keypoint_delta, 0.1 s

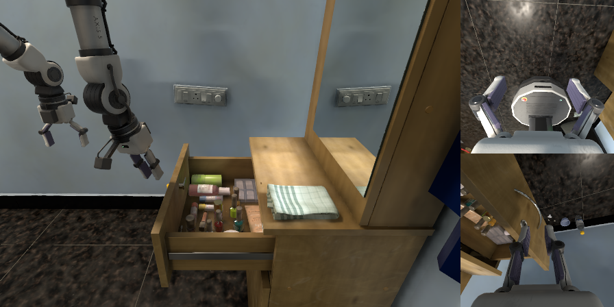R -200 352 546, 23 95 20, -92 15 35, 25. L -504 354 701, 0 100 0, 100 0 0, 96. Camera 1009, 0 48 88, 100 -1 0

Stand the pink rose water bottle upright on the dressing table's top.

R524486501477509497480498506 L500500500500500500500500500
